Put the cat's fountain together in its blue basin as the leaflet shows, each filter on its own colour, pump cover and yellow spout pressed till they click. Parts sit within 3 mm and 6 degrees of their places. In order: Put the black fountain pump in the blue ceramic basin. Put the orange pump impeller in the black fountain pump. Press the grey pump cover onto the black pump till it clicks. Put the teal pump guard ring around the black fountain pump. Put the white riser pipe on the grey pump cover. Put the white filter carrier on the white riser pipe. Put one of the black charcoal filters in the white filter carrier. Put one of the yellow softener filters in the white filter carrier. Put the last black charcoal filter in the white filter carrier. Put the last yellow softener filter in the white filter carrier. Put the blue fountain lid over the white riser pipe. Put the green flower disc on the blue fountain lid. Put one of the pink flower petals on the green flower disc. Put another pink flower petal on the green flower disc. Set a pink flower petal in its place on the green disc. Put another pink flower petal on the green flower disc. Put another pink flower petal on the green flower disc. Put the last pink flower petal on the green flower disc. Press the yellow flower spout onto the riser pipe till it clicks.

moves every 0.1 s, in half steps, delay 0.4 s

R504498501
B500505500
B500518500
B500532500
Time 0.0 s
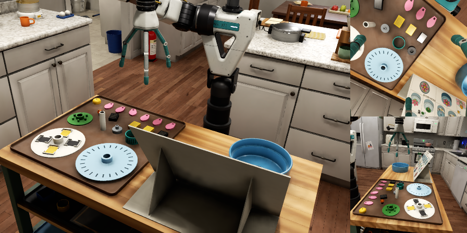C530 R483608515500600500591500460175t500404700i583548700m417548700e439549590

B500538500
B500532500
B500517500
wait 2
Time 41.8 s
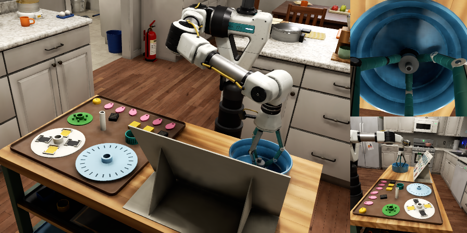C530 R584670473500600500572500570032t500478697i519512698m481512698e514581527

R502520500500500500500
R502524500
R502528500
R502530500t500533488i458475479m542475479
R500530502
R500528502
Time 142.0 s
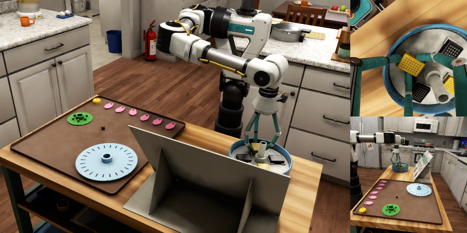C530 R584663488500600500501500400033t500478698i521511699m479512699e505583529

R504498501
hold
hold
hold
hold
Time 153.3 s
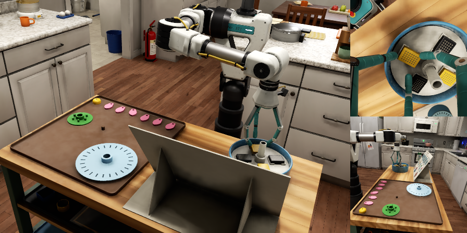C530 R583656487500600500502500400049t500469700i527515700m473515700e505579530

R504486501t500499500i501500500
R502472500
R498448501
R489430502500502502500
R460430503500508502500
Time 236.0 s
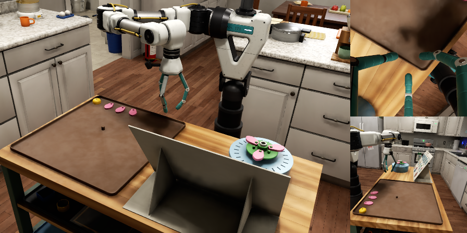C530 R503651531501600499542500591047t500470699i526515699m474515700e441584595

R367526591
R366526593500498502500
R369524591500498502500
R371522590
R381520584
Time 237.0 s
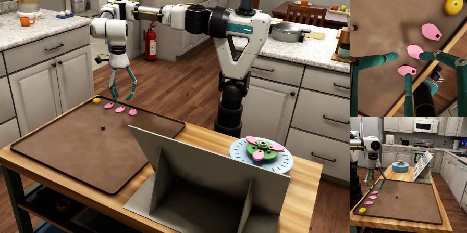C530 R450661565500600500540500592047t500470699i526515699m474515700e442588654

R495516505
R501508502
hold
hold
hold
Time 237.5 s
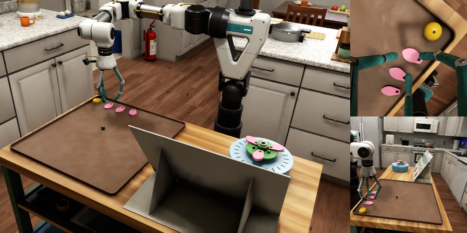C530 R438667574501600500539499592047t500470699i526515699m474515700e446587662

R502506500
R500516502
R500532502
R500540502
R500538500
R502530500
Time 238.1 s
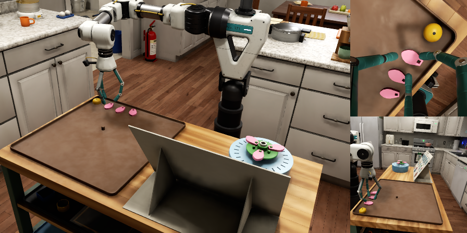C530 R438669574500600500540500592047t500470699i526515699m474515700e446587662

hold
R502508500
hold
hold
Rt500502500i498499500m503499500
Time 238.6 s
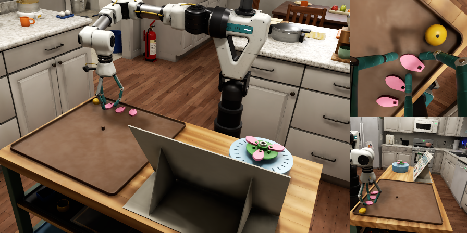C530 R437676574500600500540500592047t500470699i526515699m474515700e445588662

Rt500507500i494496500m508496500
Rt500501500i499499500m502499500
Rt500505499i493496498m507495498
Rt500509498i488493497m512493497
Rt500511497i486492496m514492496
hold
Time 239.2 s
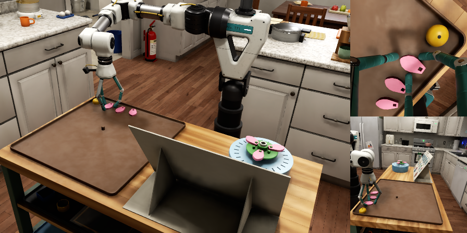C530 R437677574500600500540500592041t500473699i523514699m477514699e445588661

hold
R504486501t500508498
R504472501
R514448495500498500500
R526432488500494500500
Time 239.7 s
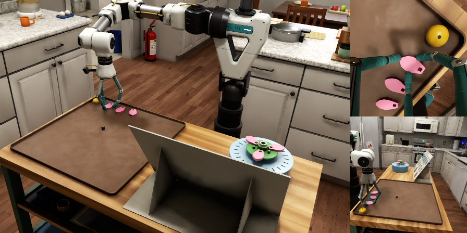C530 R437677574500600500540500592034t500477698i521511699m479511699e445588661

R557430469500482500500
R588440450500470500500
R617454432500454500500
R634466422500442500500i486494496m514494496
R644472418500432500500
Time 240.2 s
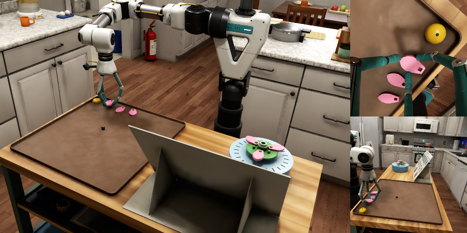C530 R438671574500600500539500592034t500477698i521511699m479511699e445587662

R646472416500426500500
R647472419500420500500e473506364
R648470417500414500500e481504351
R646468418500410500500e491500341
R643468420500408500500e500502341
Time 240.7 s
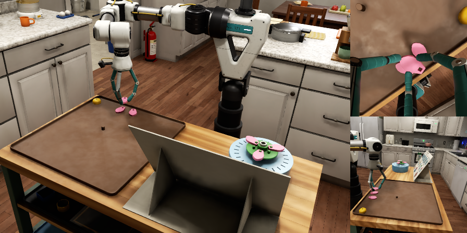C530 R458662561500600500510500599034t500477698i520512699m480512699e440589648

R640470423500406498500e513500338
R636472424500406498500
R633474425500406500500
R631474425500406500500
R633474425500406500500
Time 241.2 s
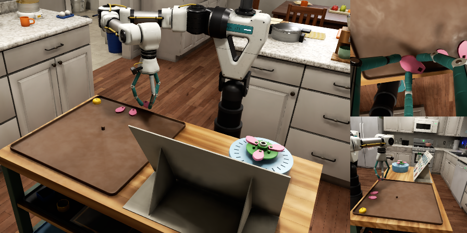C530 R486657545499600500455500589034t500477698i520512699m480512699e437590617

R633476425500406500500
R633478425499406498500e572488365
R636478424499406498500
R636480422499406498500
R641480421498406500500t500507499i486494496m515495496
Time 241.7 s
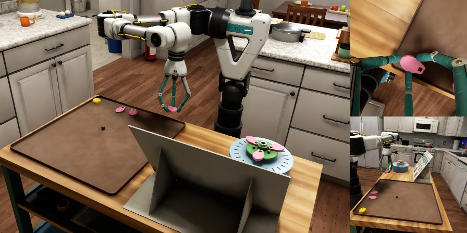C530 R512652530499600500411499545034t500477698i520512699m480512699e444590585

R643480420498408500500
R646480418498408500500
R647480419498412500500
R648480417498416500500
R647478419498424500500
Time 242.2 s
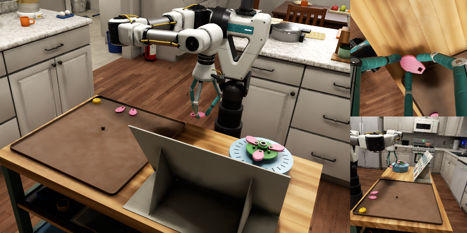C530 R537649515500600501401500484034t500477698i520512699m480512699e461587557

R643478420498430500500
R633482425498440500500
R619488434498450500500
R597502448498466500500
R573516460498478500500
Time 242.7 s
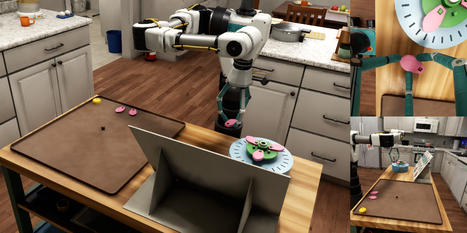C530 R565645499500600501427500432034t500477699i521512699m480513699e487584537

R547524474i485495496m514493496
R526526488
R511518497
hold
hold
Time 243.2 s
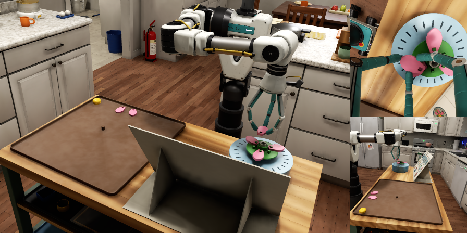C530 R587644486499600501451500413034t500477699i521512699m480513699e510582528

hold
hold
R502500500
R503502503500498500500
R503506503
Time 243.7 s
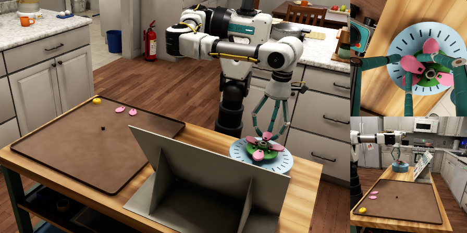C530 R590647484500600500453500412034t500477699i520513699m480512699e513584527

R503508503
R503508503
R504506501i486494496m515495496
R502506500
R502506500
R501506502
R501508502
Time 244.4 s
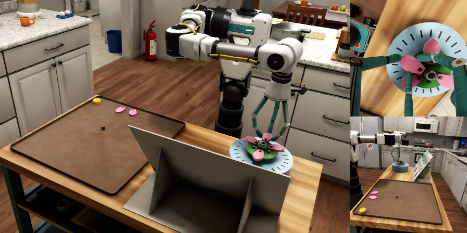C530 R590649485500600500454500411034t500477699i520513699m480512699e513585527

R501508502
R502508500
hold
R502504500
hold
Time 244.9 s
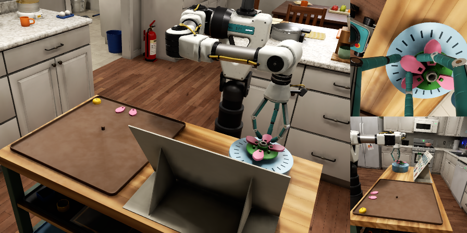C530 R590650485500600500454500411034t500477699i520513699m480513699e513585527

hold
hold
Rt500505499i489495497m511495497
Rt500502500i496498499m504498499
Rt500499500i501500500m499500500
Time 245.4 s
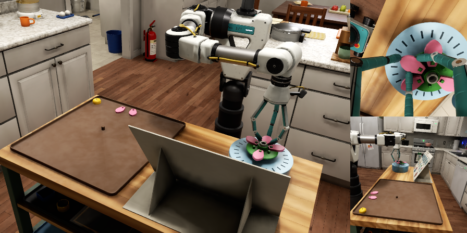C530 R590652484500600500454500411034t500477699i520513699m480513699e513586527

Rt500499500i501501500m499501500
Rt500498500i501501500m499501500
Rt500498500i502501500m498501500
hold
Ri501501500m499501500
Rt500499500
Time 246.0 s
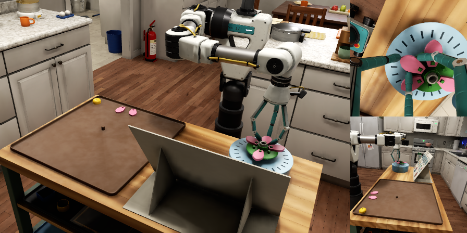C530 R590652484500600500454500411037t500476699i522513699m478513699e513586527

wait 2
R501486502
R501472502
R492452508
R480442516500502500500t500499500i501500500m499500500
R449450533500506500500
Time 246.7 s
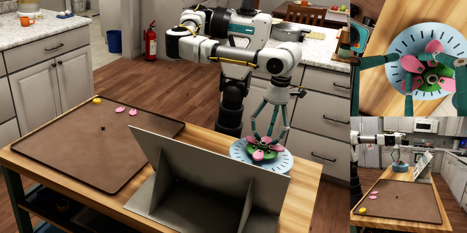C530 R590652484500600500454500411042t500473699i523514699m477514699e513586527

R419470552500512500500t500499500m499500500
R388494570500518500500
R369510581500522500500
R359518587502526500500
R355518590502530500500
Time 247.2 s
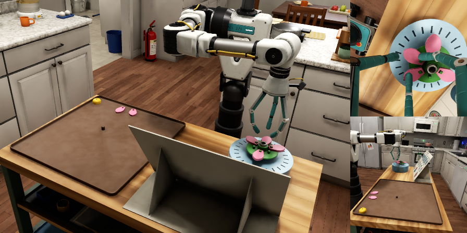C530 R587644486500600500453500412043t500472699i524515699m476515699e509582528

R354516592502532500500
R354516592502534500500
R354516592502536500500
R356516591502538500500
R356516591502540500500
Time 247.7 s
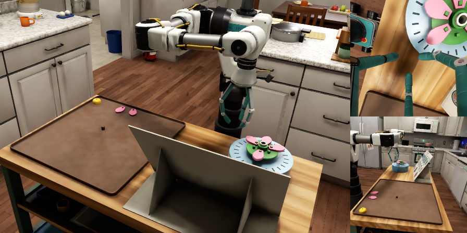C530 R563645500500600499441499419044t500472699i524515699m476515699e483584539

R356518591502540500500
R355520590502542500500
R355522590501542502500
R356524591503542503500
R356526591501540502500e441504690
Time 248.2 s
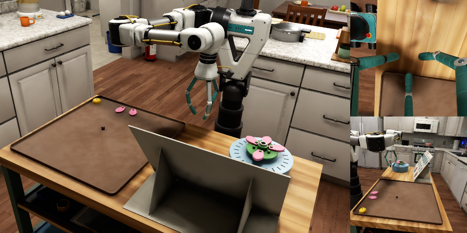C530 R534648518501600499423500436044t500472699i524515699m476515699e457588562

R357528589502538500500e457500691
R356528591502538500500
R357528589502536500500
R356528591501534502500
R357526589500532502500
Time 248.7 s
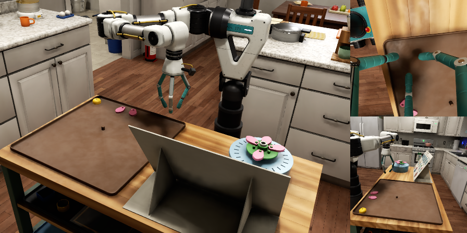C530 R505653534500600499409500460044t500472699i524515699m476515699e441591595

R359524589500530502500
R369522583500526502500
R383522574501520502500
R405526559501514502500
R429532545
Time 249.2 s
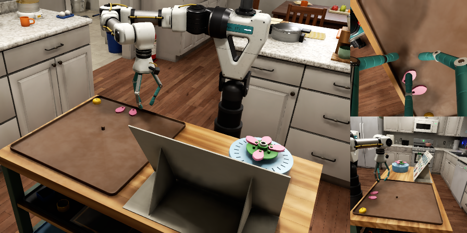C530 R476659551501600500402501482044t500472699i524515699m476515699e437591631

R456532528500506500500
R477528517
R492518506
hold
hold
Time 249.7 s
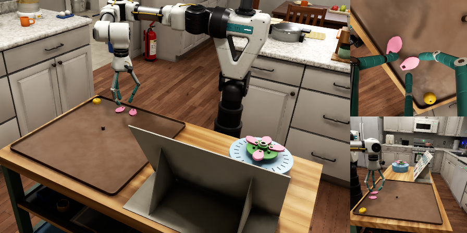C530 R454665565500600500400500495044t500472699i524515699m476515699e442588653

hold
hold
R501506502t500498500i502501500m498500500
R501516502
R501532502
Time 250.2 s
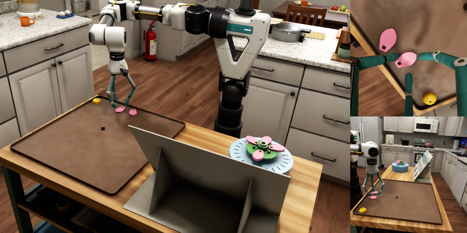C530 R451669567501600500400501497044t500472699i524515699m476515699e443588655

R501540502500498502500
R501538502
R502530500
R502518500500500500500
R502508500
hold
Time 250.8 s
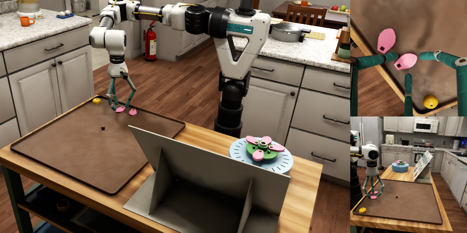C530 R451673567500600500400500497047t500470699i526516699m474515699e443589655

hold
Rt500502500i499499500m502500500
Rt500508500i494496500m507497500
Rt500501500i499499500m501500500
Rt500504499i493496499m507496499
Rt500509498i488493497m512493497
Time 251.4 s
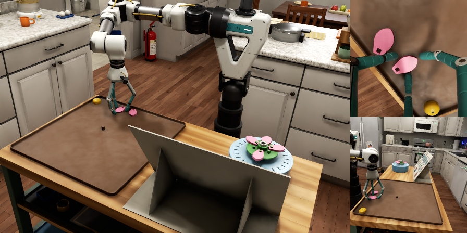C530 R451677567500600500400500496047t500470699i526516699m474514699e442589654

Rt500512497i486492496m514492496
hold
Rt500508498i491494497m510494497
Rt500505499i494496498m508495498
Rm508494498
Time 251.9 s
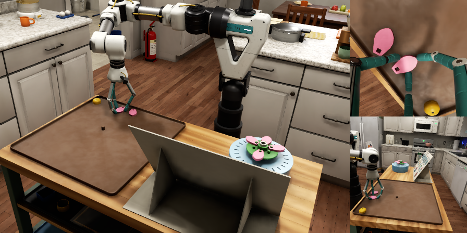C530 R450677567500600500400500496035t500476699i521512699m480512699e442589654

Rt500506499
hold
hold
R504488501
R504474499
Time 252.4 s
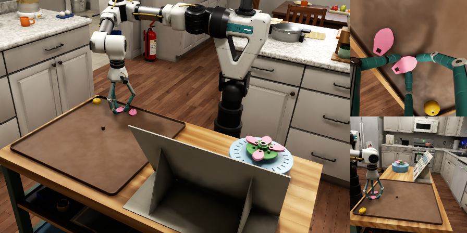C530 R450677567500600500400500496034t500476699i520512698m480512699e442589654

R510450494
R522432485500502500500
R548428464500506500500
R576436440500512500500
R602450420500518500500e472510396
R619462408502522500500
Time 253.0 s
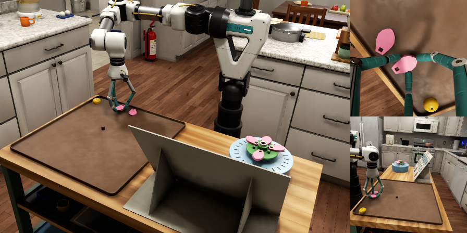C530 R451673567500600500400500496034t500476699i520512698m480512699e442589654

R627466401502526500500
R629468400500530500500
R629466400500532500500
R629466400498534500500
R631464400500536500500e518498334
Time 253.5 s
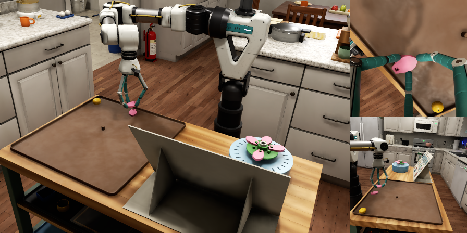C530 R467663554500600500400500506034t500476699i520512698m480512699e439590640

R631464400500538500500
R631464400500540500500
R631466400498540500500
R631470400498540500500
R631472400498540500500
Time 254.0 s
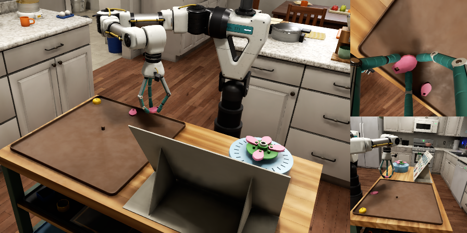C530 R491657534500600500404500528034t500476699i520512698m480512699e438592607

R632476398498540500500
R632478398498540500500e592482368
R632478398498538500500
R632478398498536501500
R631478400498534501500
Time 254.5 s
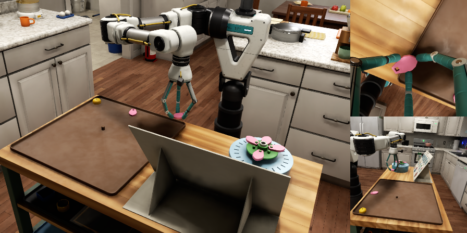C530 R516651514500600500415500552034t500476699i520512698m480512699e449590575

R631478400498534500500t500508498i492495498m509493497
R629476400498530500500t500509498i491494498m510492497
R627476403498528500500t500510497i489493497m512491496
R616480411498522500500i490493497
R603486422498518500500
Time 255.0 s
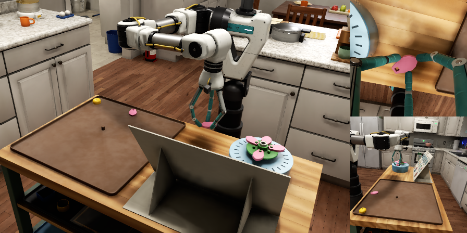C530 R541647494500600500430500572034t500476699i520512698m480512699e469586549

R583500438498514500500
R563514452
R542522471t500506499i494497499m508493498
R522522485
R512516495i494496498
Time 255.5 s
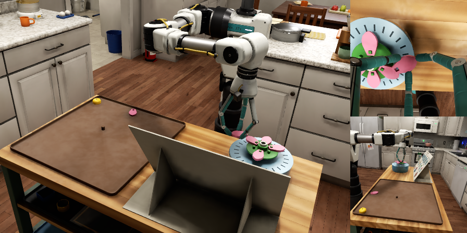C530 R564644477500600501443499582033t500476698i520511699m480512699e494583534

R504508499m508494497
hold
hold
hold
hold
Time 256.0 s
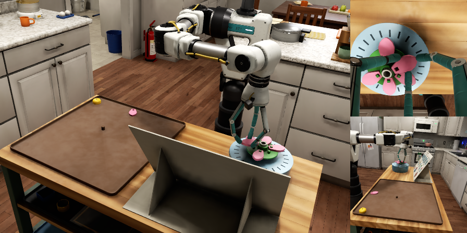C530 R570647471500600500446500584034t500475699i520512699m479511699e503584530

R501502502
R499504504500498502500
R499506504
R500508502
R502508500
R504506501
R504506501
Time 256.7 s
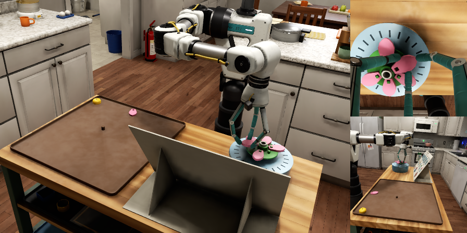C530 R570648472500600500445500584034t500475699i520511699m479511699e503584530

hold
R503506503
R501506502
R501508502
R502506500
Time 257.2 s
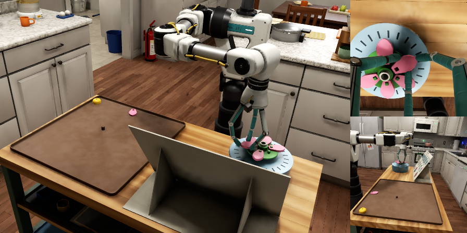C530 R570650472500600500445500583034t500475699i520511699m479511699e503585530

R502504500
R502502500
Ri495496498
hold
hold
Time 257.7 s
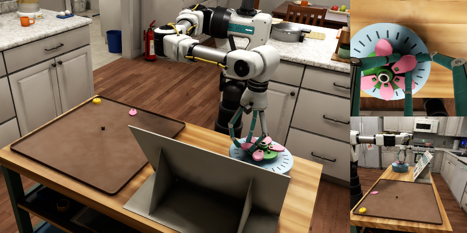C530 R569651472500600500445500583034t500475699i520511699m479511699e503586530

Rt500504499i497498499m504497499
Rt500501500i499500500m499500500
Rt500499500i501501500m499500500
Rt500498500m499500500
Rt500498500i502501500m499501500
Rt500498500
